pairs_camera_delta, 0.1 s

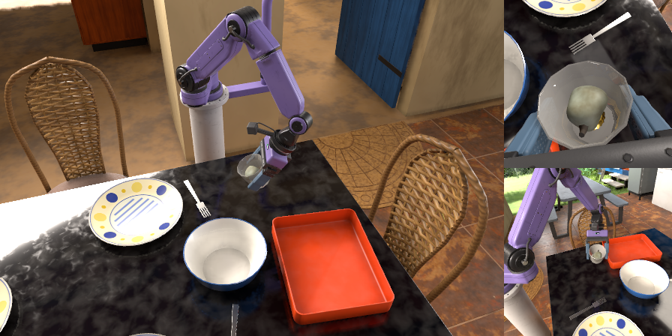R 4 17 1145, -53 59 61, -5 -74 68, 77. Camera 918, 0 -75 -66

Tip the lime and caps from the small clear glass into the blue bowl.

position x=+5 y=+28 z=-35 rotation rx=-0.2 ry=-1.6 rz=-9.5 grip=-10
